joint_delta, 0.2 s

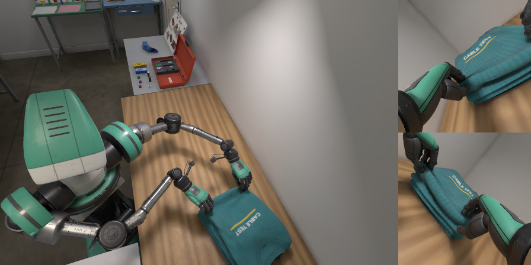R joints 82 -23 -88 70 15 -90 88, 486 271 95, 33 2 -94, 94 5 33, 34, tips 15 22 125, 21 71 126, 4 71 126, -12 72 121, -28 74 110. L joints 17 71 -2 88 100 -44 -37, 574 459 93, 32 -11 -94, -86 38 -34, 2, tips 17 -43 123, 19 -61 126, 4 -59 126, -12 -53 122, -28 -55 109. Torso joints 203. Base. Camera 687 -132 1100, -36 56 -74, 82 58 4

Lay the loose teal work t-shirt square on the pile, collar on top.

R512505512523515483492506t500495500i500504500m500504500r500504500l500504499 L501500499499499499501498t503471483i501522491m501511495r500501500 B500500500
